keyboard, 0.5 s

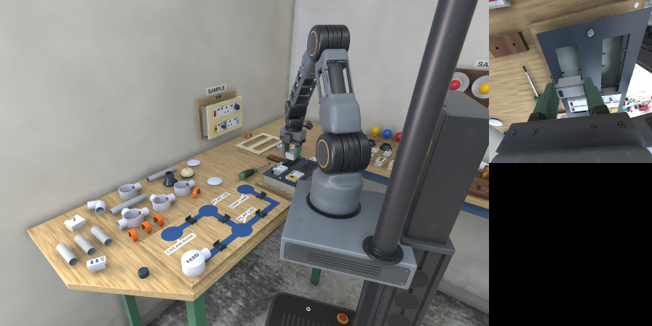R 200 519 1096, 0 100 0, 76 0 -65, 45. Base. Camera 626, 0 46 89, 100 0 0

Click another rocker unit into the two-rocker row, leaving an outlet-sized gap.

> d1 f4 s4 x13
